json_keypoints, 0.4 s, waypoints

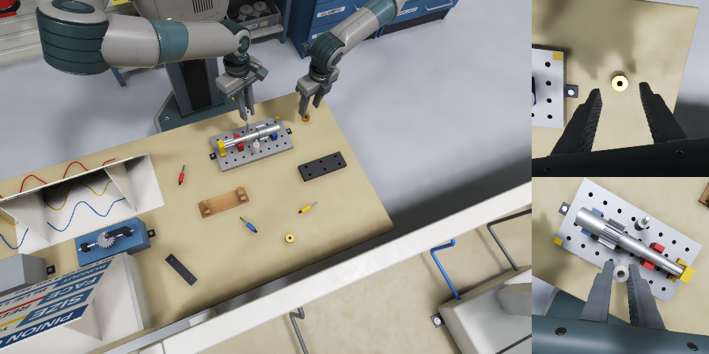R 456 56 126, 20 7 -98, 32 -95 0, 19. L 477 273 70, 0 0 -100, -24 97 0, 51. Camera 960 -148 942, -32 20 -93, 40 92 6
{"right": {"points": [432.6, 48.0, 243.7, 449.9, 74.2, 126.3, 462.5, 37.5, 126.3]}, "left": {"points": [477.3, 272.3, 189.8, 469.0, 307.0, 69.9, 485.6, 238.4, 69.7]}}

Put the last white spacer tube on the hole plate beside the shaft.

{"right": {"points": [432.1, 47.2, 212.9, 452.4, 64.6, 95.5, 458.9, 45.7, 95.5]}, "left": {"points": [477.3, 272.5, 190.0, 469.0, 307.1, 70.1, 485.6, 238.6, 69.9]}}
